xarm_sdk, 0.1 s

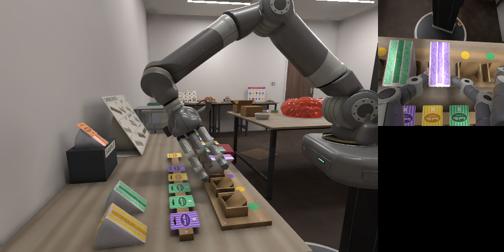R 506 126 860, -49 -10 -86, -28 96 5, 40, tips 0 -36 175, 30 112 167, 0 27 178, -30 106 170. Base. Camera 453 682 1071, 18 -96 -19, -98 -18 -1
arm.set_servo_cartesian([505.7, 125.7, 860.0, 176.9, -30.2, -161.9])
arm.set_gripper_position(221)
arm.move_thumb(0.0, -35.9, 175.3)
arm.move_index(30.3, 112.0, 167.5)
arm.move_middle(0.0, 26.9, 177.5)
arm.move_ring(-30.3, 105.6, 170.2)
base.move(0.0, 0.0, 0.0)

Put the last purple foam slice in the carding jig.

arm.set_servo_cartesian([505.8, 125.8, 859.5, 176.8, -30.0, -161.9])
arm.set_gripper_position(134)
arm.move_thumb(0.0, -32.8, 175.1)
arm.move_index(30.3, 113.0, 166.5)
arm.move_middle(0.0, 22.7, 176.6)
arm.move_ring(-30.3, 106.0, 170.1)
